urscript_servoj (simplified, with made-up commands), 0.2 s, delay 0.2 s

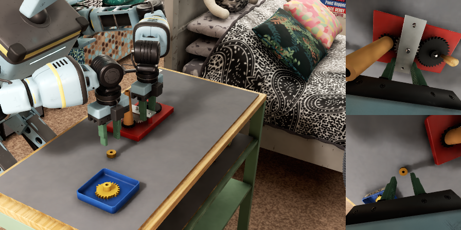R joints 135 35 -90 94 -81 95 -108, 555 -170 876, 0 0 -100, 22 98 0, 37. L joints 139 12 -98 80 -76 88 -114, 558 23 861, -1 0 -100, 1 100 0, 39. Torso joints 268. Base. Camera 1229 -1043 1592, -41 76 -50, 87 49 2
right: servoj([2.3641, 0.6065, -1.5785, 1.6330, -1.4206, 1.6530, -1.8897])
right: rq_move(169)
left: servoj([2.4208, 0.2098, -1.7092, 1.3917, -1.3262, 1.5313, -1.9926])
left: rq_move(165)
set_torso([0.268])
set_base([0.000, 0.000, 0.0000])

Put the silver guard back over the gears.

right: servoj([2.3245, 0.6129, -1.5927, 1.6497, -1.4552, 1.6174, -1.8836])
left: servoj([2.4196, 0.2101, -1.7099, 1.3928, -1.3273, 1.5300, -1.9921])
left: rq_move(137)
